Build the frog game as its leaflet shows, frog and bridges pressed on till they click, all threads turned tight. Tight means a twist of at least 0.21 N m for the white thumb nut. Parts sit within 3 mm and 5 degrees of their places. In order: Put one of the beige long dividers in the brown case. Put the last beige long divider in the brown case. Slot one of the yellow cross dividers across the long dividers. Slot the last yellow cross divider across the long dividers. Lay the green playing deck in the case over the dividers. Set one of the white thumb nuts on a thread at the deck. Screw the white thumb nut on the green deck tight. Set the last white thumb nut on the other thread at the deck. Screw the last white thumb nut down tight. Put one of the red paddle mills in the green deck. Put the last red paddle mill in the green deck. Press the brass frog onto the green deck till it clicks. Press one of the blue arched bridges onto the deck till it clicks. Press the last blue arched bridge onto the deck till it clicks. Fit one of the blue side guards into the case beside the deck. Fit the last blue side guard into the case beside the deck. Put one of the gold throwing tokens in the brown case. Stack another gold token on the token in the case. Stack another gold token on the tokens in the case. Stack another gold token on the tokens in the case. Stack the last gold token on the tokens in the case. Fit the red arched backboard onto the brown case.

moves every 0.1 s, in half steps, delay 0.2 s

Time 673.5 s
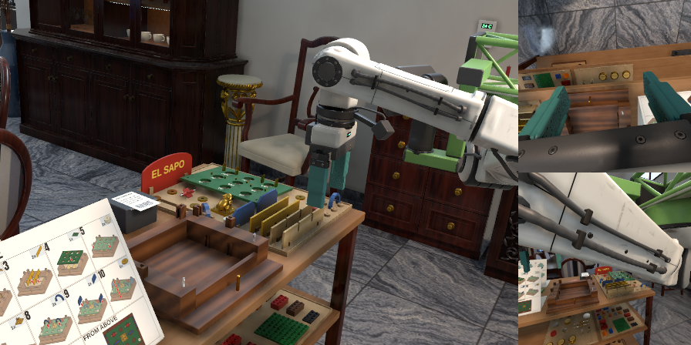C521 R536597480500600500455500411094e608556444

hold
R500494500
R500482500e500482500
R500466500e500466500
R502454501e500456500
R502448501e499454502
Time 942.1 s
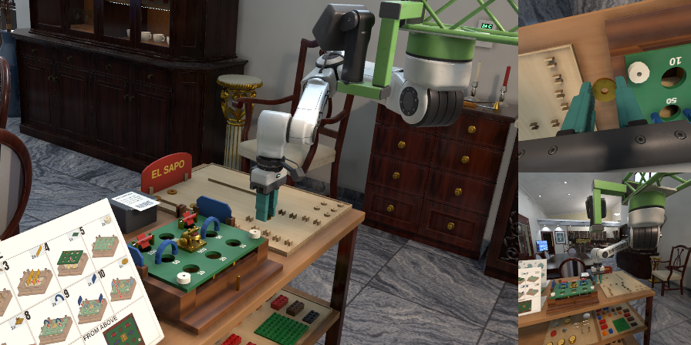C521 R512651568500600500447500415028e549571639

R472504396e415518419
R473512399e426524420
R474522404e436530419
R478538418499502502500e449534424
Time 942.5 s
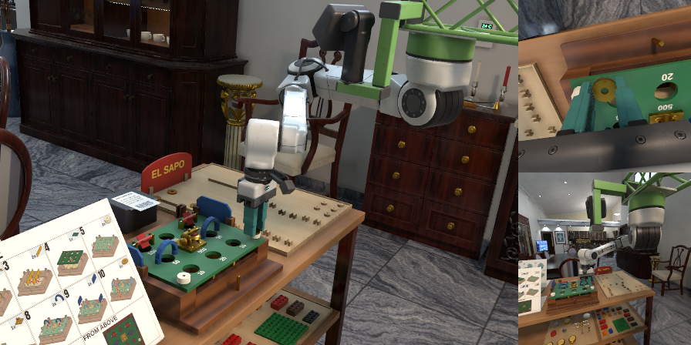C521 R505652546500600500447500415028e530575623

R482550434
R489550459
R495542481
R499524495
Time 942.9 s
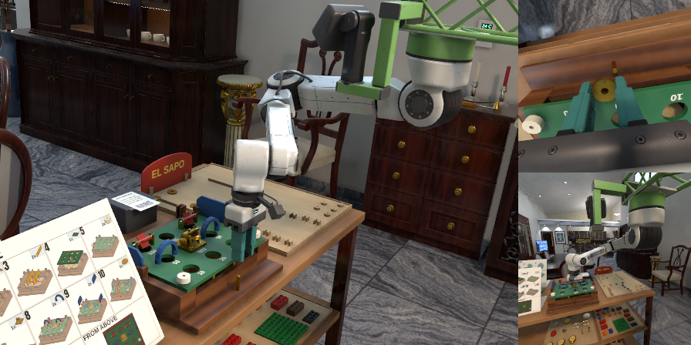C521 R500661529500600500446500416028e521583610

hold
hold
hold
R500502500
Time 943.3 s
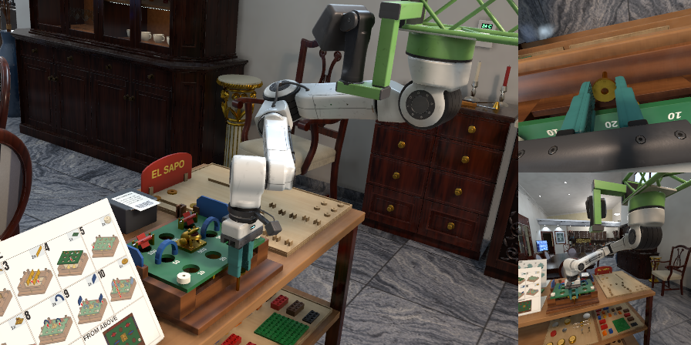C521 R500665528499600500446500416028e521585609

R501506498
R501510498
R501510498
R500510500
R500510500
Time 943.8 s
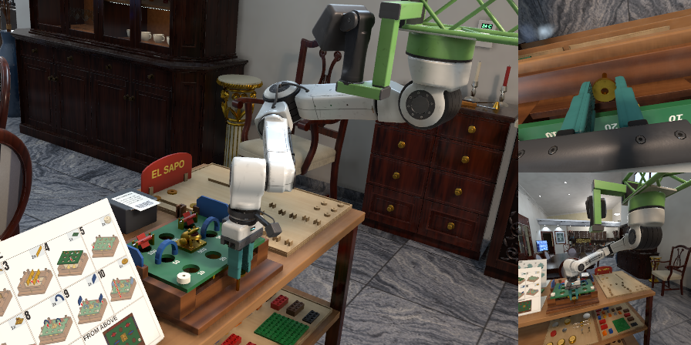C521 R500667528499600500446500416028e521587608

R500510500
R500510500
R500510500
R502510501
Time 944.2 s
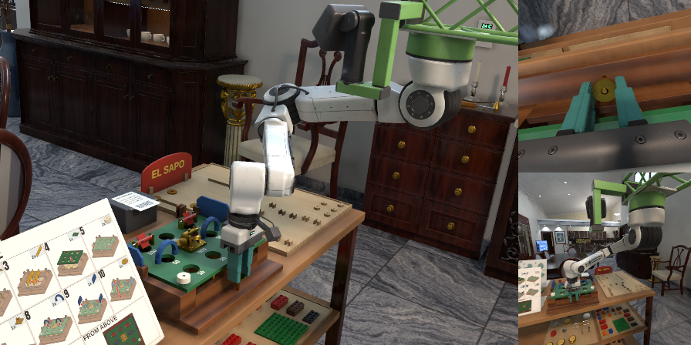C521 R500669528499600500446500416028e522588608

R502510501
R500510500
R498510499e497500494
R500510500
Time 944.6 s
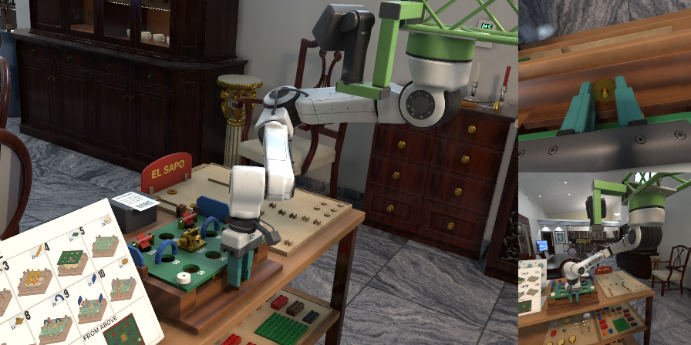C521 R500671528499600500446500416028e522590608

R500510500
R501510498
R501510498
R502510501
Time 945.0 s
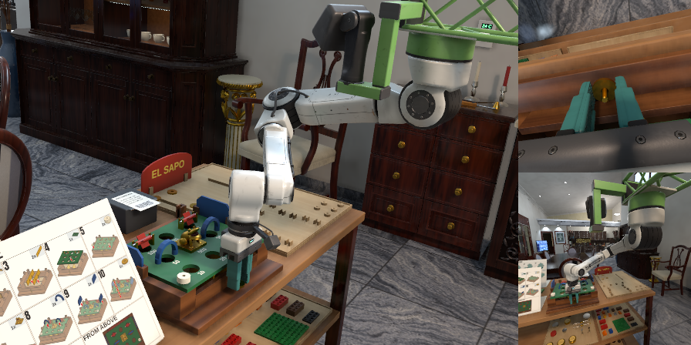C521 R500674528499600500446500416028e522591607

R500510500
R500510500
R500508500
hold
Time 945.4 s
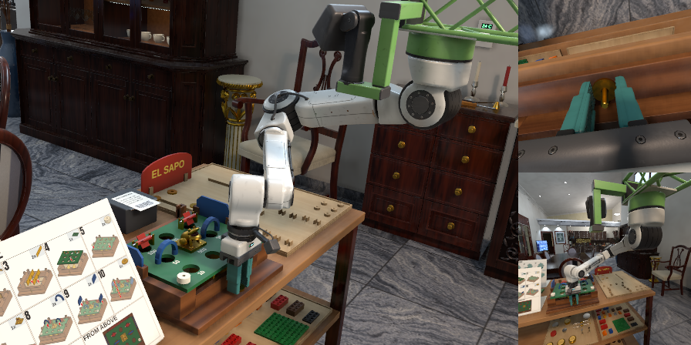C521 R500676528499600500446500416028e522592607

R500500500
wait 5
R500500500500500500510
hold
hold
hold
hold
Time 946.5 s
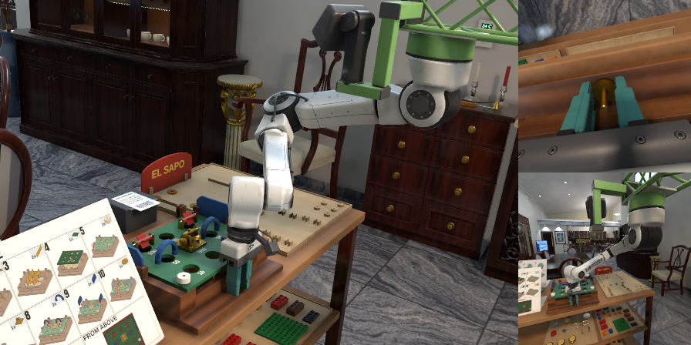C521 R500677528499600500446500416029e522592607

hold
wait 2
R501472498
R502442501501500498503
R498418508500498500500e496448516
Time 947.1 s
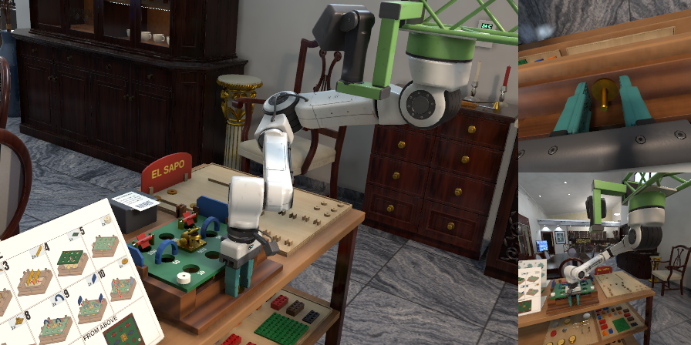C521 R500676528499600500446500416038e522591607

R493410517500494500500e499438522
R486416540500486500500e512436539
R479428564501478498500e525434553
R471442583501474498500
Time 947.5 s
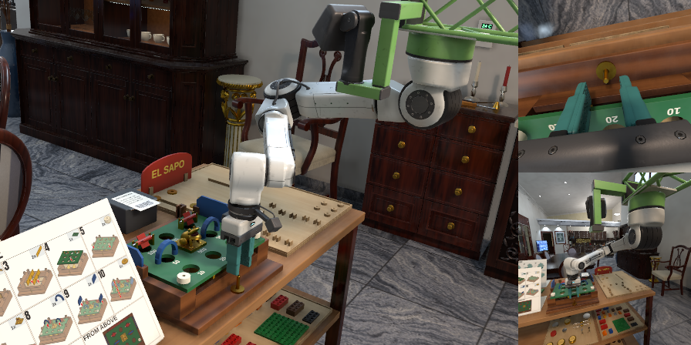C521 R499659530499600500449500414041e523579613

R469456590500470500500
R468466597500468500500
R467474598500468500500
R465480597500468500500e546468545
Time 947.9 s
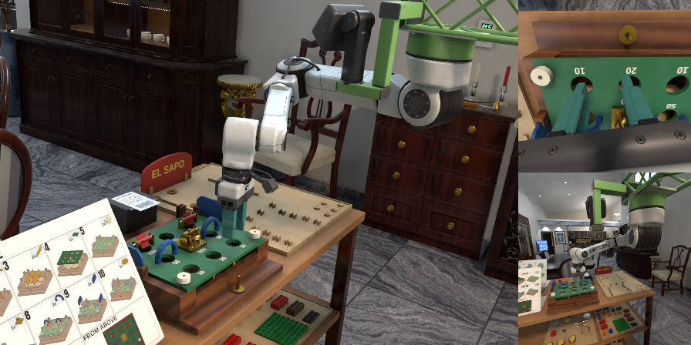C521 R493647549499600500468500405041e532569626

R466484600501468498500
R465486602501468498500
R465488602500466500500
R466490600502466501500e537488528
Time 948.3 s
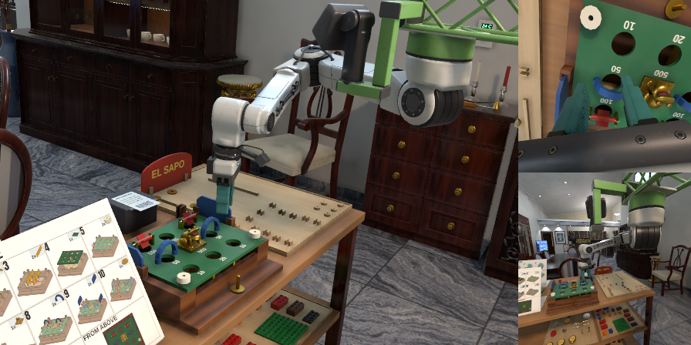C521 R486643570500600500492500400041e542564635

R466492600502466501500e531490522
R466496600500466500500e525494517
R466502600500466500500e522502515
R466504600500468500500e516506509
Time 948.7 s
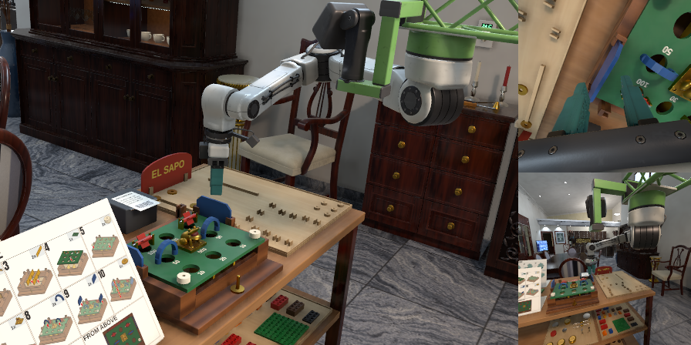C521 R479641593500600500517500401041e550562640

R465508602502468501500e510506506
R467520598502466501500e505516503
R466524596502468501500
R468540592500470500500
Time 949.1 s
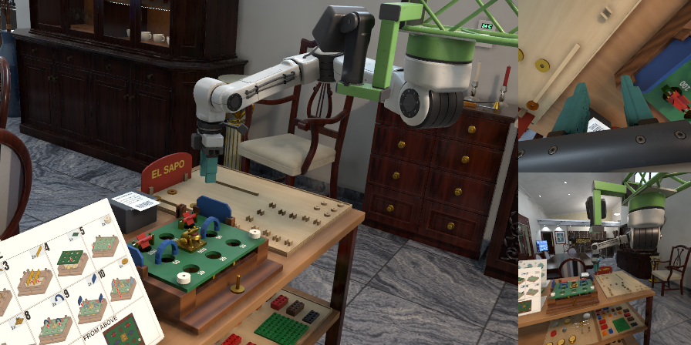C521 R472643615500600500541500409041e552564641

R471552587500470500500
R475566576502474501500e481544485
R478578563502478501500e473550478
R482586543502484501500e475556474
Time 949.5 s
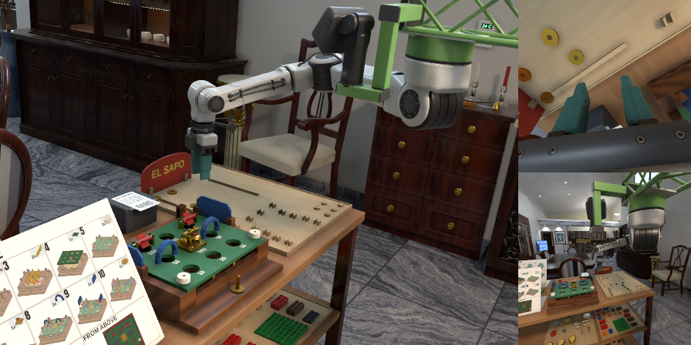C521 R466652635500600499560499420041e549573639

R491588527502490501500e479558476
R495570513e486544480
R498552503
R500526500
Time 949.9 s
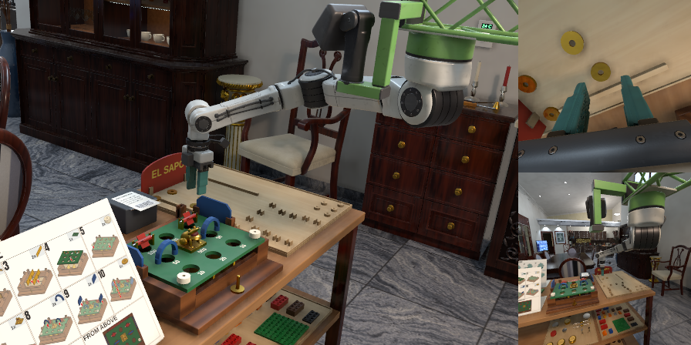C521 R463670644500600499568499427041e544584634

hold
R498500499
hold
hold
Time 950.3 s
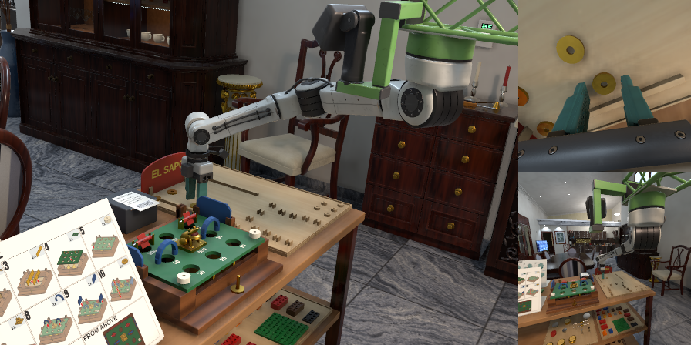C521 R463675644500600500568500427041e543586633

R500508500
R500516500
R500518500
R500514500
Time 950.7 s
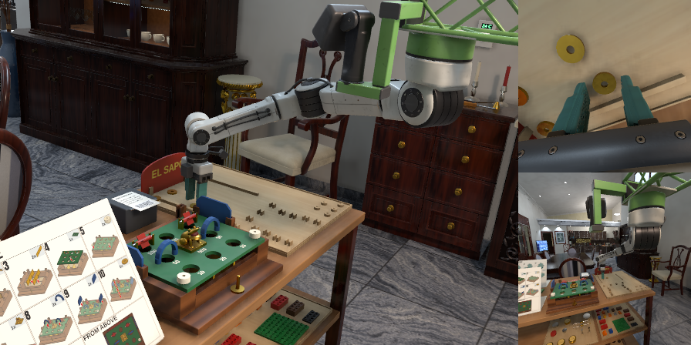C521 R463677644500600500568500427041e543588632

hold
hold
R500498500500500500474
hold
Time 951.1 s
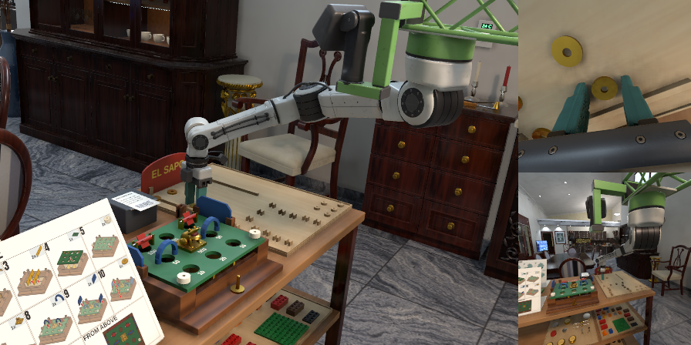C521 R463679644500600500568500427041e542589632

hold
hold
hold
hold
hold
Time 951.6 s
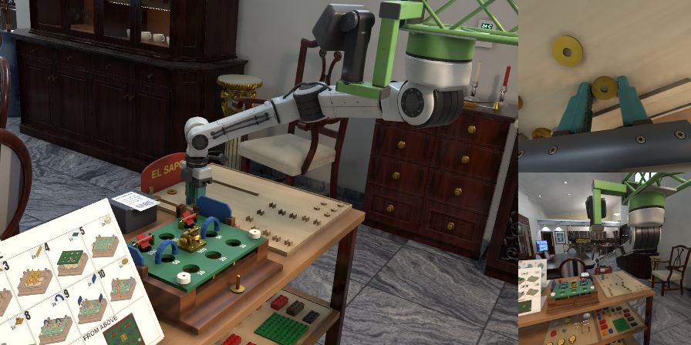C521 R463679644500600500568500427030e542589632

hold
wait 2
R500474500
R502446497
R506422490500504500500e513446526
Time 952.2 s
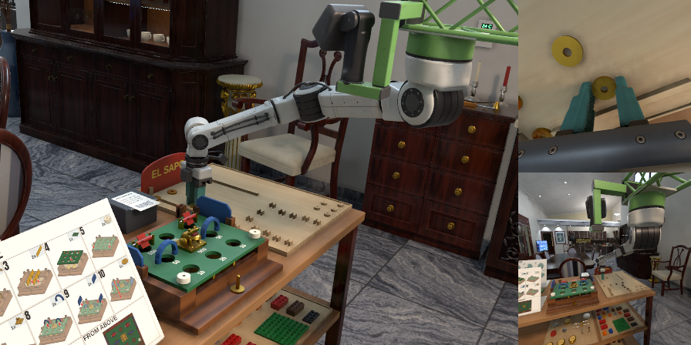C521 R463677644500600500568500427030e543588632

R508412477500506500500
R514408464500512500500
R518414448498516499500
R523428432498522499500e516450516
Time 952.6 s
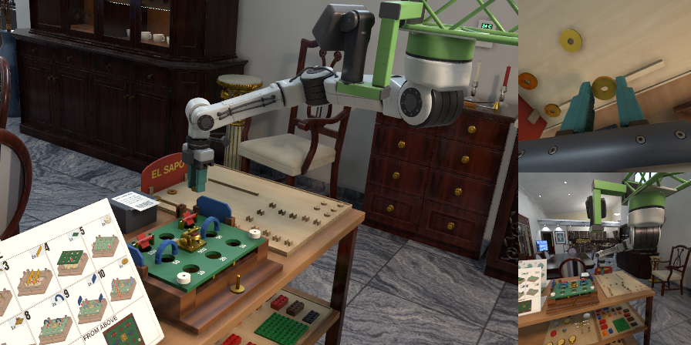C521 R465659639499600501564501423030e548576638

R527442421499526497500e514450512
R530454411498528499500
R532464408498530499500
R533474406498532499500
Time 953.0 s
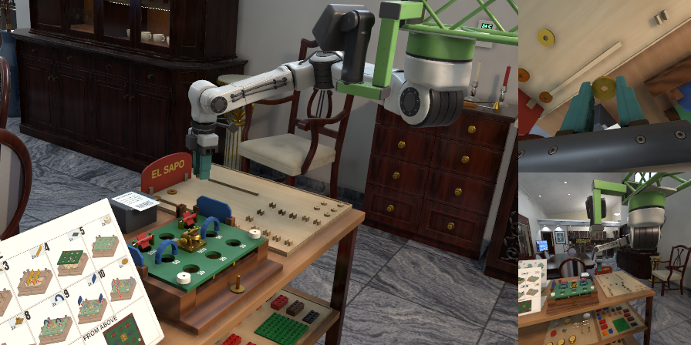C521 R470646623500600500549501413030e551566641

R533482402498532499500e494478494
R534490400498532499500
R534494400500532500500
R533496402500532500500
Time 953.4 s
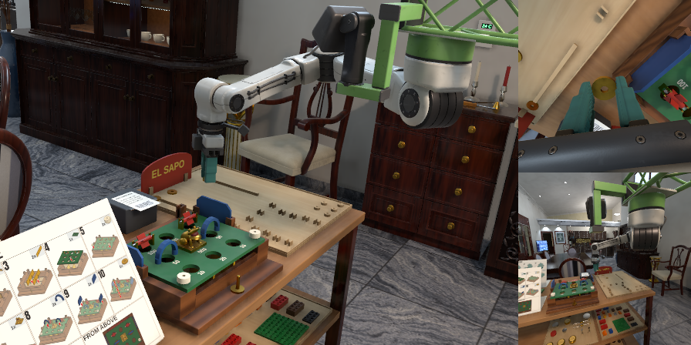C521 R476642602500600500527500404030e551562640

R533500402498532499500
R533504402498532499500
R535506403498532499500e463502472
R534506404500532500500
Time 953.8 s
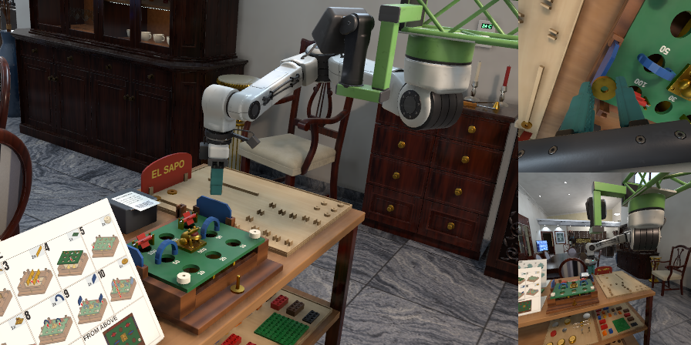C521 R483642581500600500503500400030e545563637

R532504403500532500500
R533506402500532500500
R535508403498532499500
R534514404498532499500e452522452
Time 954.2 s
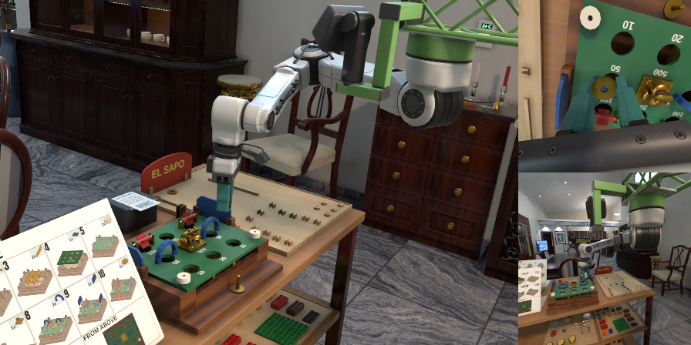C521 R490643559500600500479500402030e536565629

R533522406500530500500
R531536410500528500500
R528548419500528500500
R522560437499522502500e472548452
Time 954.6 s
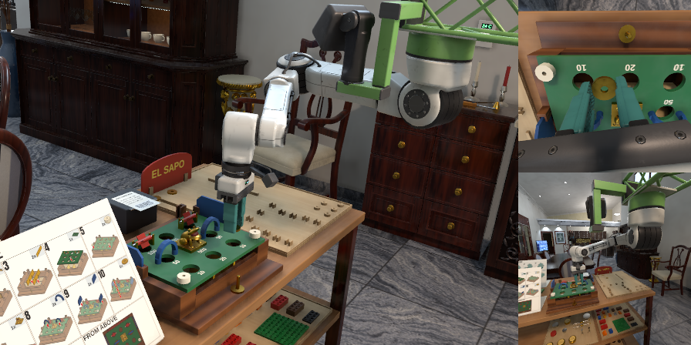C521 R496649539500600500458500409030e525571618

R516566456499514502500
R509558475500508500500
R504544489
R502522497
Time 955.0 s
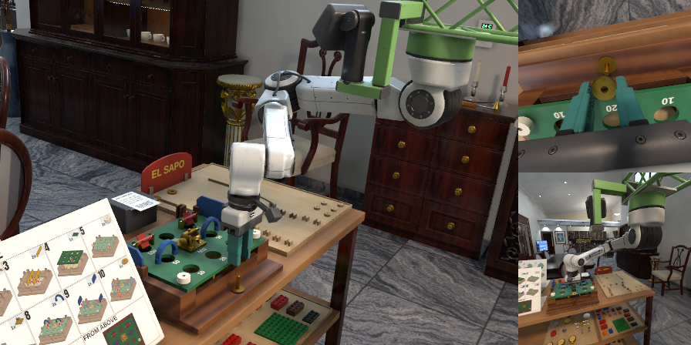C521 R500662528500600500447500415030e521582609

hold
R499500502
hold
hold
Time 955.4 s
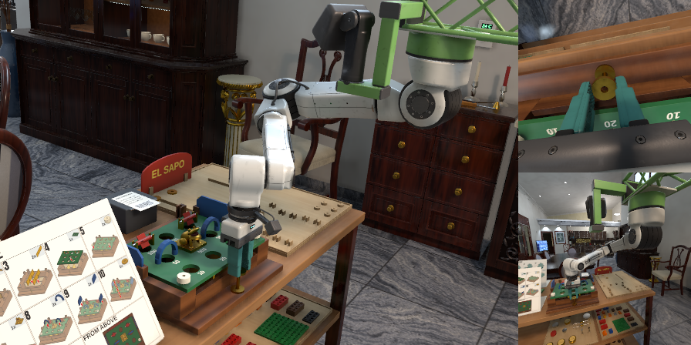C521 R500665528500600500447500415030e521584608

hold
R500500500
R500506500
R500510500
R501510498
R501510498
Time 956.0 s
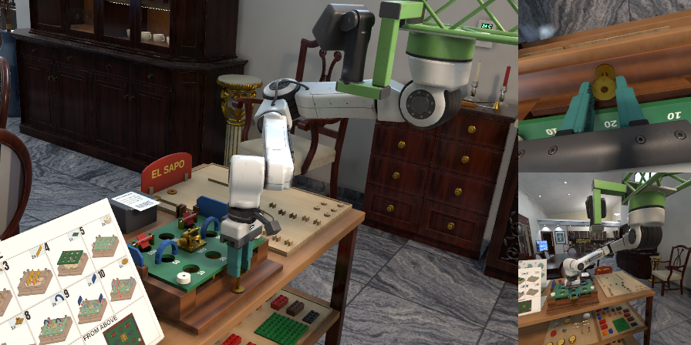C521 R500666528500600500447500415030e521585608

R502510501
R502510501
R500510500
R500510500e498498499
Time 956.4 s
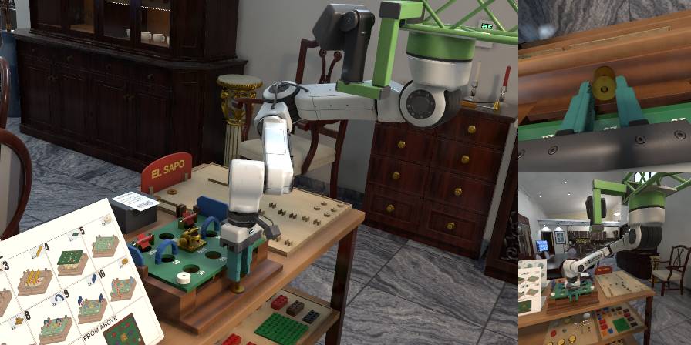C521 R500668528500600500447500415030e521587608

R500510500
R500510500
R500510500
R500510500
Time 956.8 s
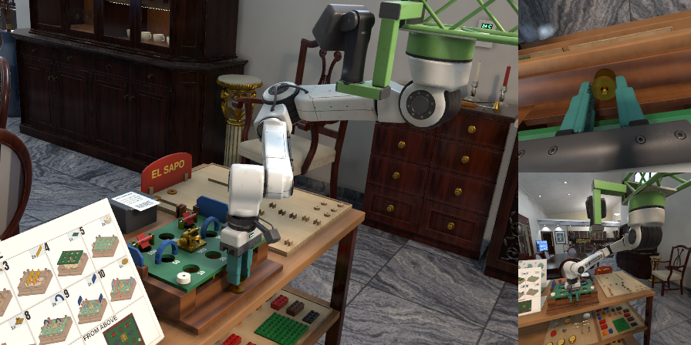C521 R500671528500600500447500415030e521587607

R500510500
R500510500
R501510498
R501510498
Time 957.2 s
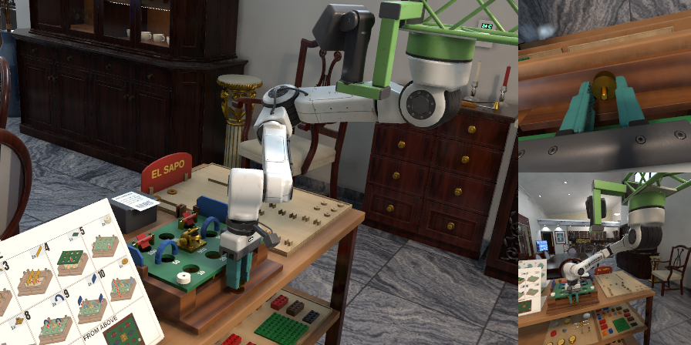C521 R500673528500600500447500415030e521589607

R500510500
R500508500
hold
R500500500
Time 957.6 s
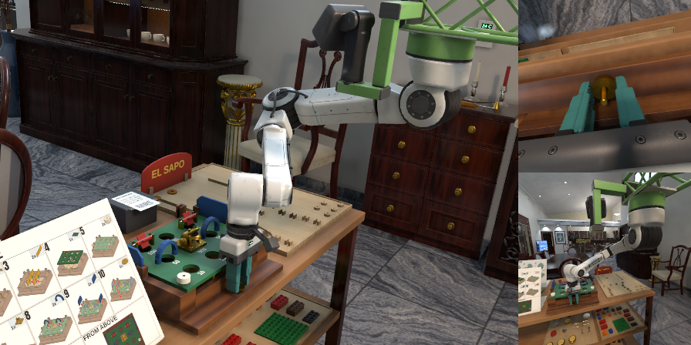C521 R500675528500600500447500415030e521590607

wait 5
R500500500500500500510
R500500500500500500509
hold
hold
hold
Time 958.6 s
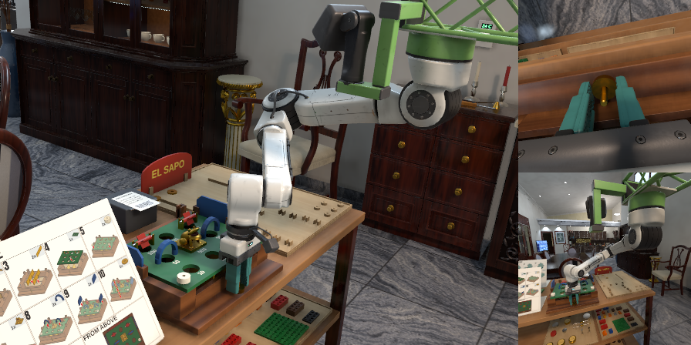C521 R500675528500600500447500415039e521590607

hold
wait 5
R502474501
R502448501
R500426500
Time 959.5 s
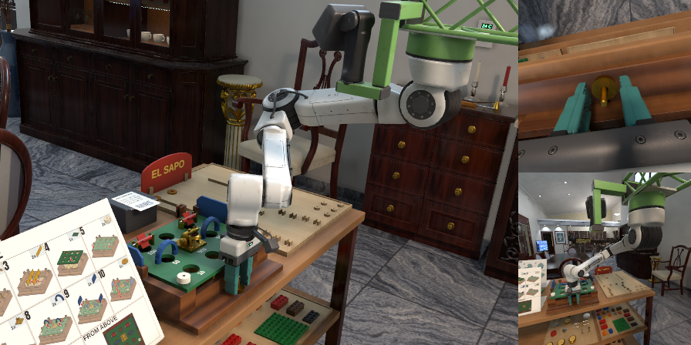C521 R500673528500600500447500415039e521589607

R501418498e494448510
R500414500e493440508
R500418500e496444507
R500430500
